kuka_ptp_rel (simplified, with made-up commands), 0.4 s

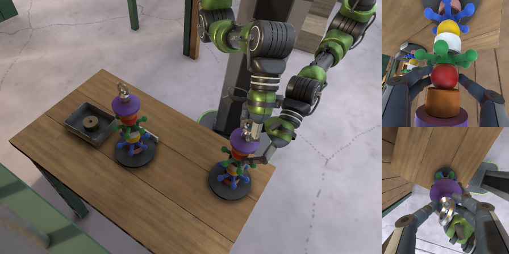R joints -31 11 114 -11 -87 -167, 501 11 302, 0 0 -100, -97 -25 0, 21, tips 0 -19 146, 12 19 147, -12 19 147. L joints -20 -16 109 -16 -30 -96, 499 13 199, 45 -69 -57, 84 55 0, 43, tips 0 30 145, 12 -31 146, -12 -30 146. Torso joints 756. Base. Camera 945 -41 880, -57 -13 -81, -29 96 5

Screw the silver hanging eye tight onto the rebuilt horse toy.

R: PTP_REL {A1 -2.00, A2 0.82, A3 -1.21, A4 -9.39, A5 -3.05, A6 12.39}
R: GRIP(3.7)
R: SET_thumb({thumb_x 0.0, thumb_y 19.7, thumb_z -11.2})
R: SET_index({index_x 0.0, index_y -15.2, index_z -7.0})
R: SET_middle({middle_x 0.0, middle_y -15.3, middle_z -6.8})
L: PTP_REL {A1 -0.03, A2 -0.04, A3 0.04, A4 -0.06, A5 0.00, A6 0.06}
L: GRIP(28.1)
